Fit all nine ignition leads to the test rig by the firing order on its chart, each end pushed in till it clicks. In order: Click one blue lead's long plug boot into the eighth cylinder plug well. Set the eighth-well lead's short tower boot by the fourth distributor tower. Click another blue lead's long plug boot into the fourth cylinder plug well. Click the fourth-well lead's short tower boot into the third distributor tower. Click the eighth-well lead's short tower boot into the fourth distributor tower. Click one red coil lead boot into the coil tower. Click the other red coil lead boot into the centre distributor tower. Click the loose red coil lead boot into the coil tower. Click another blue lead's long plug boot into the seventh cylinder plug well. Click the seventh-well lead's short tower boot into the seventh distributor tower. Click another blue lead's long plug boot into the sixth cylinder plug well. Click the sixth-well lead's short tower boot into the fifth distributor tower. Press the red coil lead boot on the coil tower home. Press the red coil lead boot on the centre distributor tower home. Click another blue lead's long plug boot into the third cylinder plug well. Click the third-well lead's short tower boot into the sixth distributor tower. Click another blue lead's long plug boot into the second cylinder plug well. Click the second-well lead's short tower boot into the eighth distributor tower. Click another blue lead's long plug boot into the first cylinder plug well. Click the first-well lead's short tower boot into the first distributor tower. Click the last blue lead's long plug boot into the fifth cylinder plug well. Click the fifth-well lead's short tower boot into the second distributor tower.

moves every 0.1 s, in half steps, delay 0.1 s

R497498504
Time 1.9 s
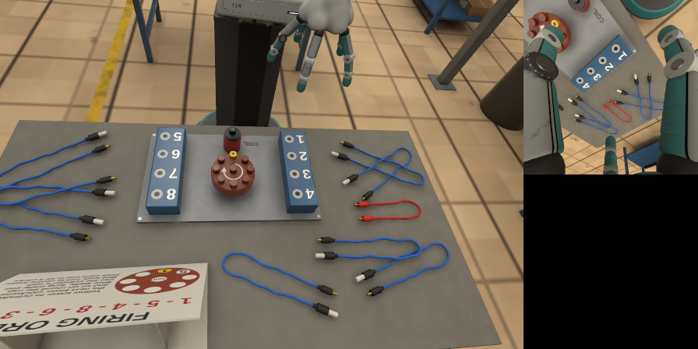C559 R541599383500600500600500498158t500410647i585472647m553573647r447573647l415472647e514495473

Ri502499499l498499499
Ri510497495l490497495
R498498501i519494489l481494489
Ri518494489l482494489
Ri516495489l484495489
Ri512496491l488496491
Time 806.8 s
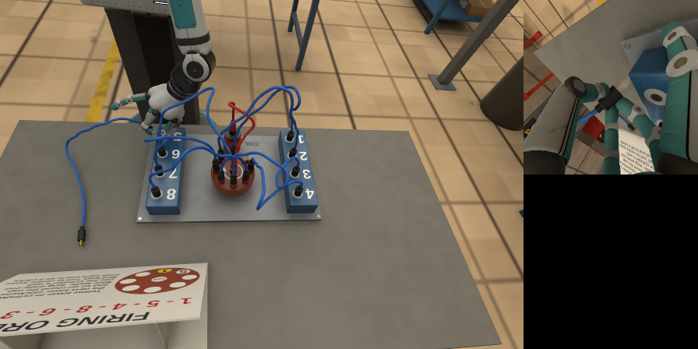C559 R439665383440578485525500403016t500484646i588471645m508513645r492514646l410471645e450525430

hold
R504494503m500492497r502491496
R509492505
R509492505500500496500
R506494504501500493500
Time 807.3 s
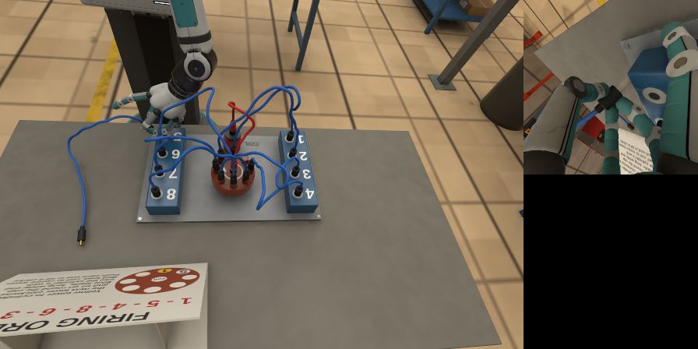C559 R440664384440578485525500403016t500484646i588471645m508513645r491514646l410471645e450524431

R504494503501500488500
R503494501502500486500
Rr502490495
hold
hold
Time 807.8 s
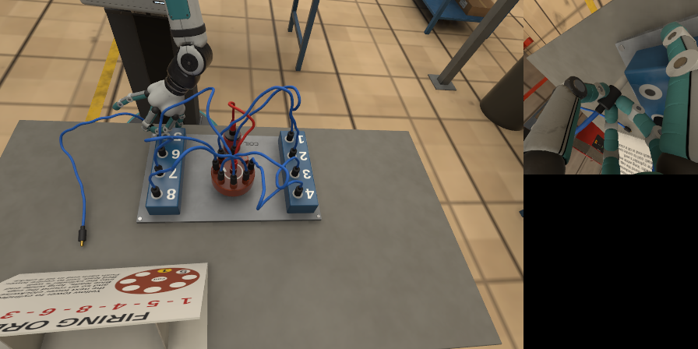C559 R441663384446583486525500403016t500484646i588471645m509511645r491514646l410471645e447521432

hold
Rm498495497
hold
R498492501501502497500
R496482502
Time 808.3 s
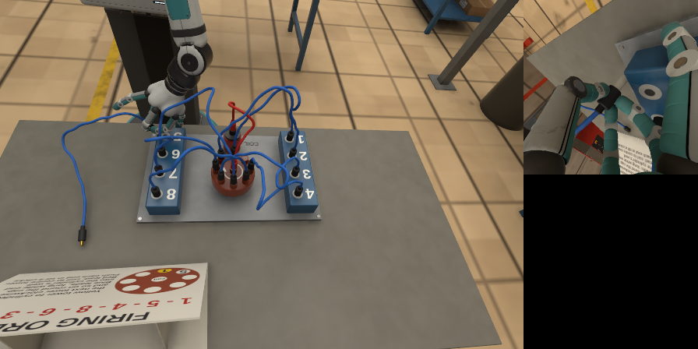C559 R441663384447584487524500403015t500484646i588471645m509511645r491514646l410471645e447521432

R498478501498496501500
R507482501495490507500
R515486499493486512500
R520490499490484516500m498496498r503490494
R520492499490484516500
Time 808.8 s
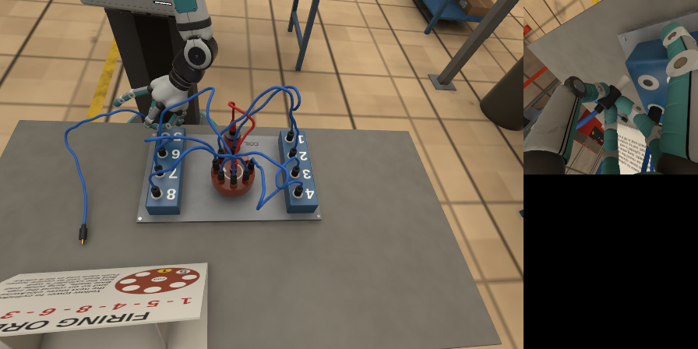C559 R444659383442578477534498406016t500484646i588471645m508512645r490514646l410471645e450520436

R520494499489484514500
R520496499489484514500
R520500499490482516500
R519502497490482516500
R519504497489484514500
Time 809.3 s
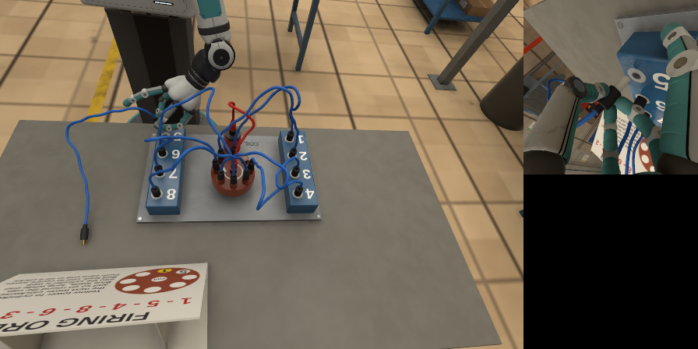C559 R449658382437568463547495412016t500484646i588471645m508512645r489513646l410471645e456523437

R515504499492488511500
R507500501
R499498503
R497498504500498500500
Rm499496498r505490494
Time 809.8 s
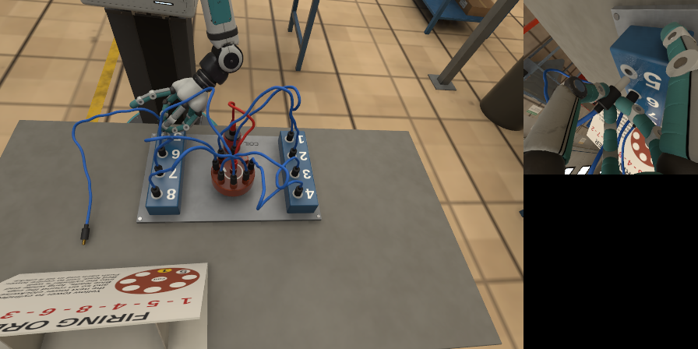C559 R452659381436562455554495416016t500484646i588471645m508512645r489513646l410471645e461527438

hold
R498498501
hold
R496500502501500502500
R497502504501500506500
R497504504502502508500
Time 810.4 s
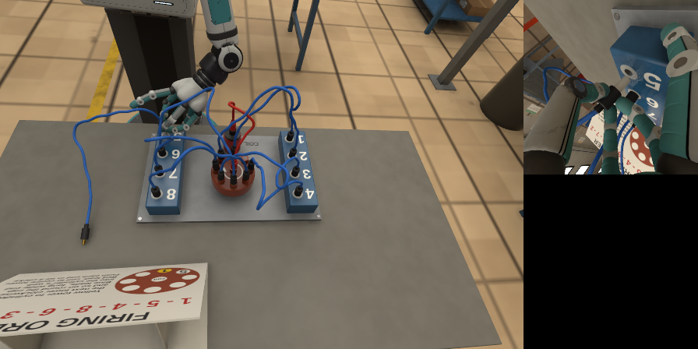C559 R452659381436562455554496416016t500484646i588471645m508512645r489513646l410471645e461527438

R499506503502500508500
R498504501501500506500
hold
hold
hold
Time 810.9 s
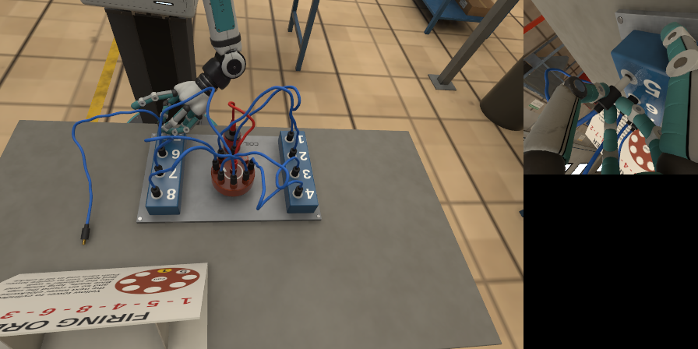C559 R452660381432559456554500416016t500484646i588471645m508512645r490513646l410471645e464530437

Rt499511494m499497499r506490493
R499498503
R499500503
R499502503
R498504501
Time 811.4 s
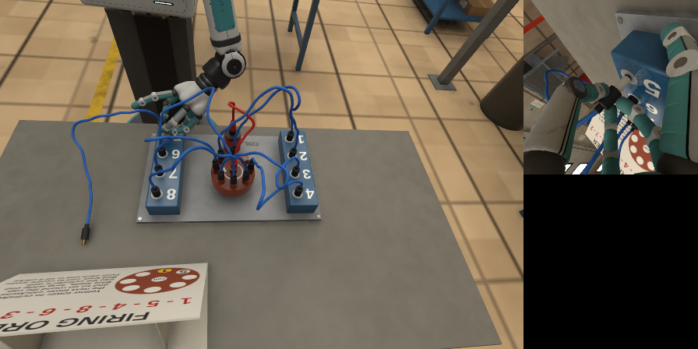C559 R452661381432559456554500416016t500484646i588471645m508513645r490514646l410471645e464531437

R498506501
R499506503
R499506503
R497506504
R496504502
